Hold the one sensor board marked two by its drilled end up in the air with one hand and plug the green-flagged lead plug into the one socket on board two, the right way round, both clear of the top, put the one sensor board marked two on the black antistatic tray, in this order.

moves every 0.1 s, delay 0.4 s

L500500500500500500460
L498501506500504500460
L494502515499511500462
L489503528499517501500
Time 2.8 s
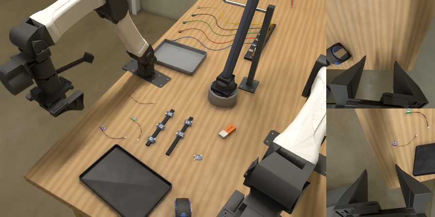C547 R434660405502600502578499438075 L550661314501600502579501438075

L485501540498519501500
L483501547498518501500
L483503549498517501500
L483506550498517501500
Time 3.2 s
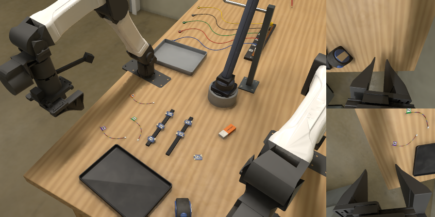C547 R434660405502600502578499438075 L548663319501600503571501430028

L483507551499517501500
L482507551499517500500
L483508550498517500500
L484511549498517500500
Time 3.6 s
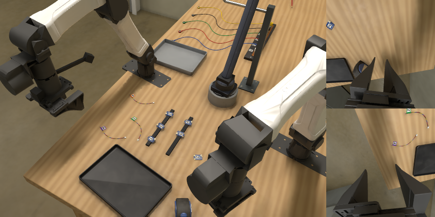C547 R434660405502600502578499438075 L542664334500600501556501417028

L485515549499517499500
L486518545499517499500
L488522539499518499500
L493526530499518498500
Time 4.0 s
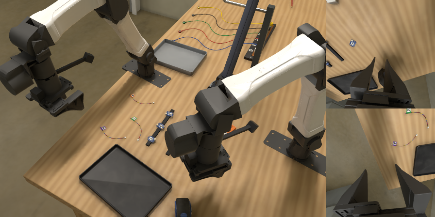C547 R434660405502600502578499438075 L534669355501600500533500405028

L496526520499518498500
L499520511499514498500
L500512504
L501506500499504499500
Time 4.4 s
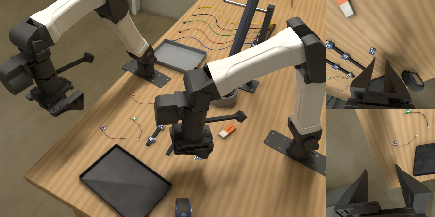C547 R434660405502600502578499438075 L529675370500600500510500401028

hold
hold
L503508500500500498500
L505513500502498498500
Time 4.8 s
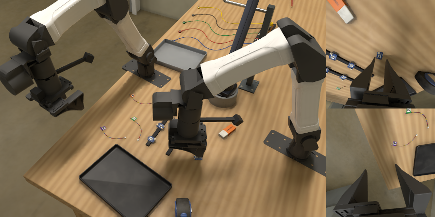C547 R434660405502600502578499438075 L528679373500600500499500400028

L505517500503497498500
L505518501503497498500
L503517500
L503514501
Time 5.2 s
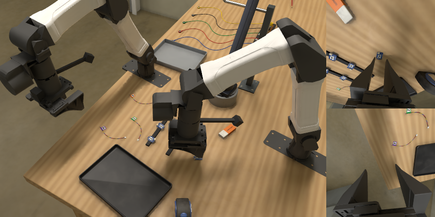C547 R434660405502600502578499438075 L529679373500600501500501400028

L502511501
hold
hold
L502505501501499498491
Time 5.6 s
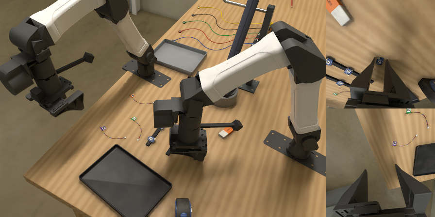C547 R434660405502600502578499438075 L530684374501600503500503400028

hold
hold
hold
L502505500501499498494
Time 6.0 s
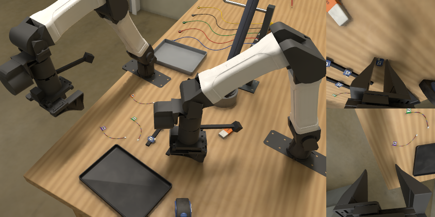C547 R434660405502600502578499438075 L530685374501600503500503400026

hold
hold
hold
R504496496495494500461 L500493500503503505494
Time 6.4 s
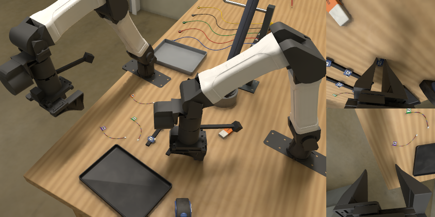C547 R434660405502600502578499438075 L530685374501600503500503400017

R508492492489488499500 L496480499504508512500
R513488490486485499500 L490463496505512517500
R516483487485485499500 L482452493506512520500
R518477483484484500500 L476449490506512520500
R519473480483484501500 L472450488506512519500
R521473479484484501500 L470455486506512517500
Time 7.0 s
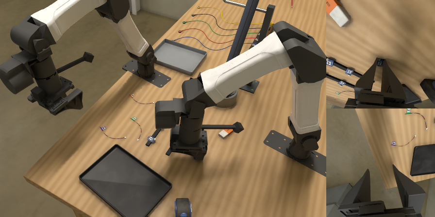C547 R435659403504600495583494445039 L529682374494600506494506400017

R522474479485484500500 L470459485506512516500
R522475479485485499500 L470459485506511516500
R522473478484485500500 L470460485506512516500
R522471478483484500500 L469462484506512516500
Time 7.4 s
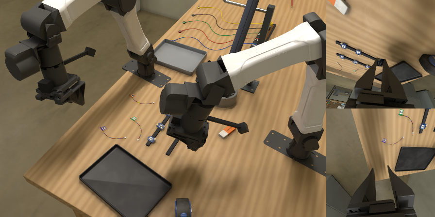C547 R441652398506598479591486461036 L522667371475596515479510403017

R522471479483484501500 L469463483506512516500
R522471479483484500500 L468462483506511516500
R523471479483484500500 L469462484506511516500
R523470478483484500500 L470464487506512516500
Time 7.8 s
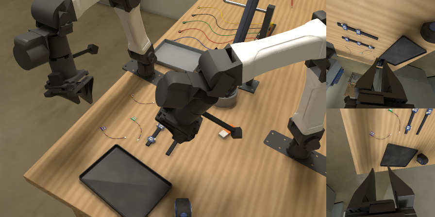C547 R449645391513593466596480481036 L510652365459587527463511408017

R523470479483484500500 L473468490506512516500
R524471479483484500500 L478474494506512517500
R524472479483484500500 L483479497505511517500
R524474478484484499500 L489487498504507512500
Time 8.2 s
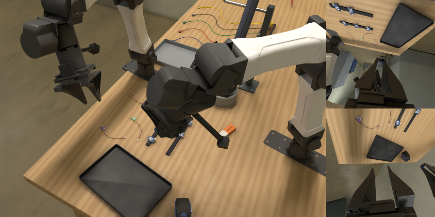C547 R457637384522586453597477504036 L499637360447575540448508415017

R524477477484485499500
R524478476485484499500
R524481477485484499500
R524483478485484499500
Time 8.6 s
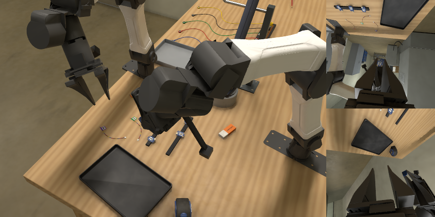C547 R465630377533576445594478526036 L491627357440560553435501424017

R523489481486484498500
R522494482486484498500
R519499484486485498500
R514503488487485498500
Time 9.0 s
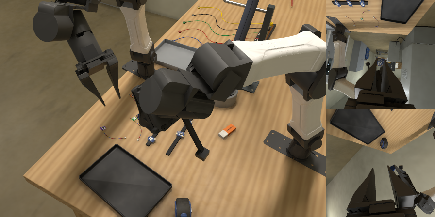C547 R474622369547564439586485549036 L490625358438556555433500426017

R509504493488486499500
R506501496491490499500
hold
hold
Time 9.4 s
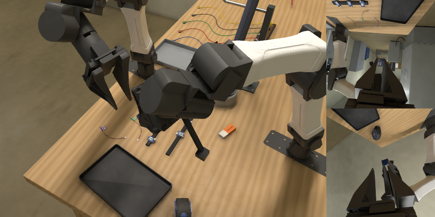C547 R480619364557554438576492564036 L490625358438556555433500426017

hold
R508503496498501500494
R514505494496503500500
R516506493497504500500
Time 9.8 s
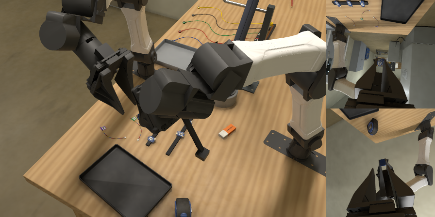C547 R483620362565547440568499574036 L490625357438556555433500426017

R514503493
R510499494
hold
hold
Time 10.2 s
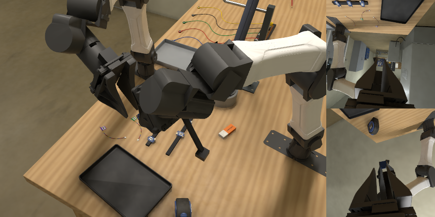C547 R486622360564545438570500572030 L490625357438556555433500426017

hold
R503498502500500498500
R505497502501499497500
R505497502501498497500
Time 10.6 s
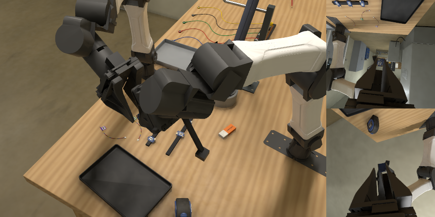C547 R488622358564545437570501571030 L490625357438556555433500426017

R503497502500499498500
R503497500
hold
R502497500499499499480
hold
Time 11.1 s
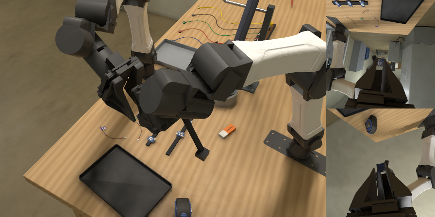C547 R489622359565544438570498572030 L490625357438556555433500426017

hold
hold
hold
hold
L496500498500501502510
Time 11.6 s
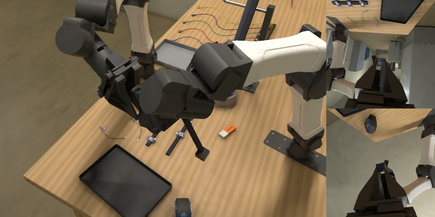C547 R489622359565544438570498572017 L490625357438556555433500426017

L496500498500501502508
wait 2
L501502499497503499500
L509505499492508496500
L519509502487511494500
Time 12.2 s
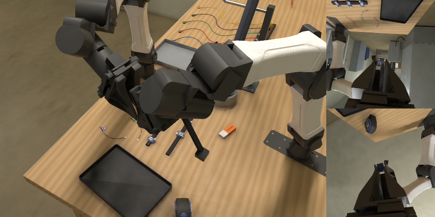C547 R489622359565544438570498572017 L490625357438556555433499426025

L526513511484512494500
L526517520484513495487
L525519527484514496500
L522520529484514497500
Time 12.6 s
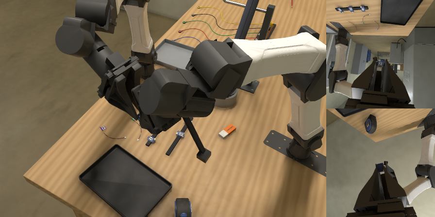C547 R489622359565544438569498572017 L493626357445563555428496431025

L519520530484514497500
L516522531485514497500
L513524533485514497500
L509529533486515496500
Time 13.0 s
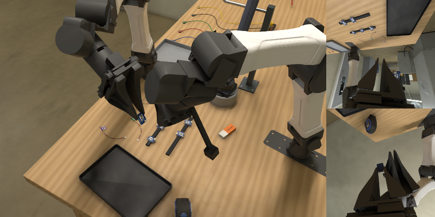C547 R489622359565544438569498572017 L501634365457575550418490444012

L506535532486516495500
L502537529487516494500
L497538527487516494500
L490538525487516495500
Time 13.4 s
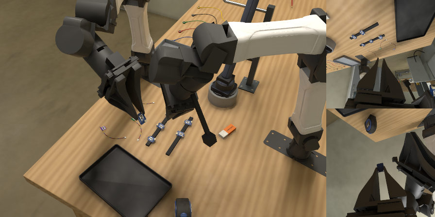C547 R489622359565544438570498572017 L506645378471586541408486464012

L483536523487516495500
L478534519487516495500
L471531515487517496500
L469528509488517496500
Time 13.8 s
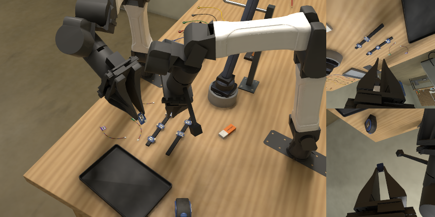C547 R489622359565544438569498572017 L505656388482593531402487485012

L467527504488517495500
L468526500488517495500
L471526497488518495500
L478524494490515495500
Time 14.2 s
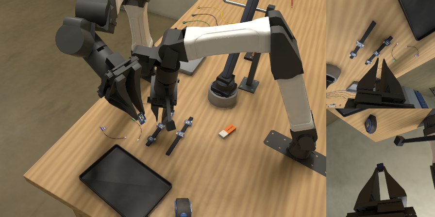C547 R489622359565544438569498572017 L498667394492598520401491504012

L483524491493510496500
L489520492496506497500
L495513495
hold
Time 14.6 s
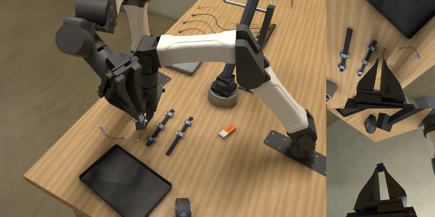C547 R489622359565544438570498572017 L485676393500600505404498527012

hold
L500507492497499500500
L501510490497498501500
L502514490497498500500
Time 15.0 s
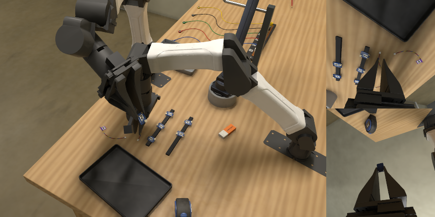C547 R489622359565544438569498572017 L483680392501600502405501532012

L502509493
L499501496
L499499496
hold
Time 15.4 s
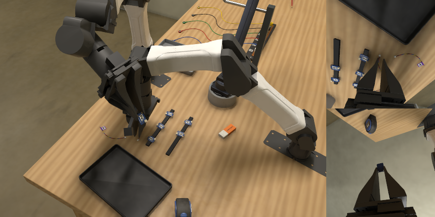C547 R489622359565544438570498572017 L483684390502600500405502531012

hold
L499496500501499501500
L499493503502500501500
L498492503
hold
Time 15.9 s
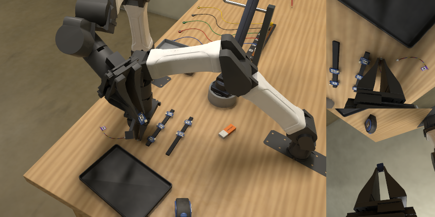C547 R489622359565544438569498572017 L483685390502600500405502531012

L497493501502499502500
L498495501
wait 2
L499499501502500500500
L500501500504499500500
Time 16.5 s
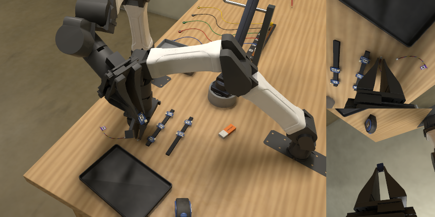C547 R489622359565544438569498572017 L483684391502600501405502531012

L500502500
hold
L501500499501500499500
hold
hold
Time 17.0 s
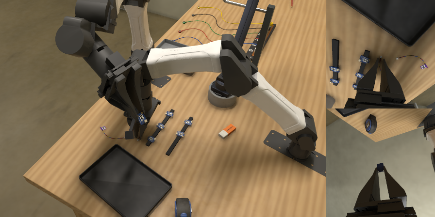C547 R489622359565544438569498572017 L483685391502600504405501531012

L499499499501500500488
hold
hold
hold
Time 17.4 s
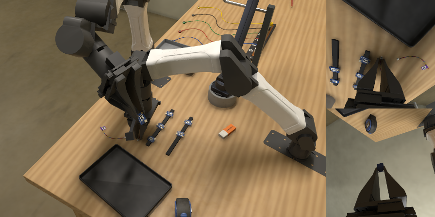C547 R489622359565544438569498572017 L484685391503600504405502531012

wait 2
L502485502502498504500
R502498500 L506470505503495507500
L513456506504489508500
L517450507505483509500
L521452509507480509500
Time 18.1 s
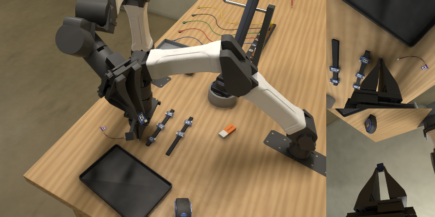C547 R489622359565544438569498572017 L483685391503600504405502531004

L526458509508479507500
L526465505508479505500
L525471500508478503500
L524477500508479502500
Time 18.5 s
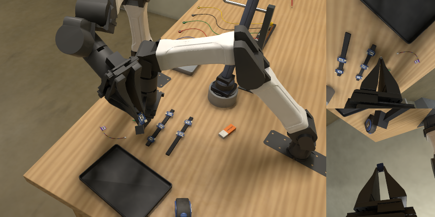C547 R489622359565544438569498572017 L488672392493599508401492515004

L523480501509479501500
L521483498509478501500
L520485496509477500500
L521487495509478498500
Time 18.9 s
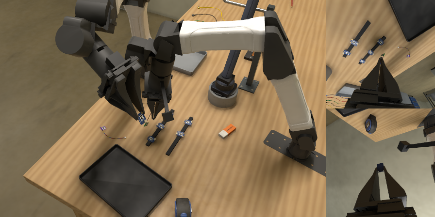C547 R489622359565544438569498572017 L497660393485598514402487487004

L523489496509479496500
L523490496509479494500
L523491496509479493500
L522492495508479493500
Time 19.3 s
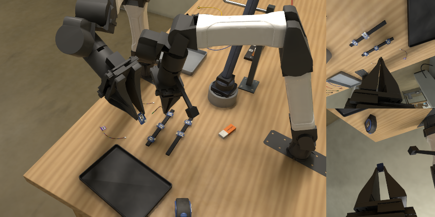C547 R489622359565544438569498572017 L504656392482597518408490463004

L523492495508479493500
L522492495508478493500
L521491495508479492500
L520492495508479491500
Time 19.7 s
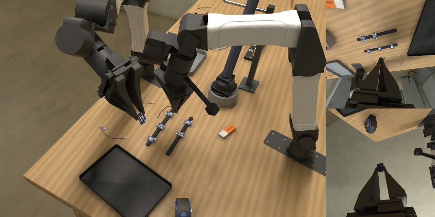C547 R489622359565544438569498572017 L512653390483596524423502437004

L520493495508479491500
L520494495508479491500
L519493494507479491500
L517494493507479491500
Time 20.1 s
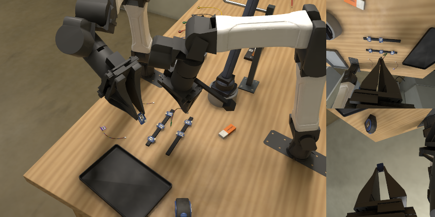C547 R489622359565544438569498572017 L518651389485595528440513421004

L516494493507479491500
L516495492507479490500
L515496491507479490500
L515497489506479491500
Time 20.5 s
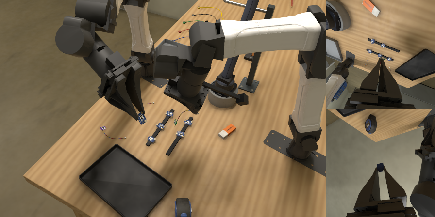C547 R489622359565544438569498572017 L525649386488594533468527409004

L514498489506479491500
L512501488506480490500
L510504487507480490500
L509505486507479490500
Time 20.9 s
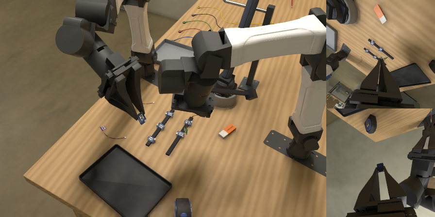C547 R489622359565544438569498572017 L529649383491593536493536407004

L508507486507479489500
L505508484507479490500
L503510481507478490500
R505501499499500500500 L502511480507477491500
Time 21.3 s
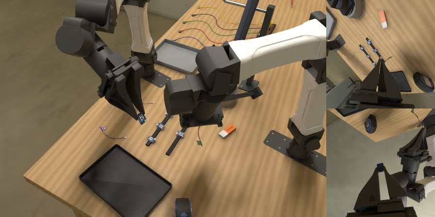C547 R489622359565544438569498572017 L533649377492591540521541411004

R508506499498502500500 L502511480507478491500
R513513499498503500500 L501511480507478492500
R518516499497504499500 L500512480507478492500
R523519498495504499500 L500512480508478492500
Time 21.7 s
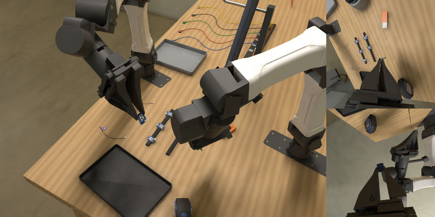C547 R489622359565544438569498572017 L534652370490589544551542425004

R527522497494505499500 L500512480508478492500
R529526497494506499500 L499512481508478493500
R530529496494507498500 L497513482508478493500
R531535496495507498500 L496512482509478493500
